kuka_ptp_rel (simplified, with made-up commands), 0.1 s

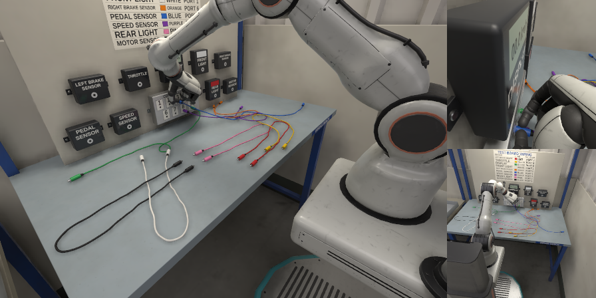R joints -5 46 69 150 -66 -24, 855 -77 100, 49 1 -87, -13 -99 -8, 0, tips 23 53 155, 26 79 158, 9 64 89, -14 61 80, -31 59 72. Torso joints 488. Base. Camera 85 503 422, 57 -64 -52, -76 -65 -2

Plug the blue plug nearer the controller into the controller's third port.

SET_thumb({thumb_x -0.5, thumb_y -3.0, thumb_z 1.0})
SET_index({index_x -0.5, index_y 4.0, index_z 2.0})
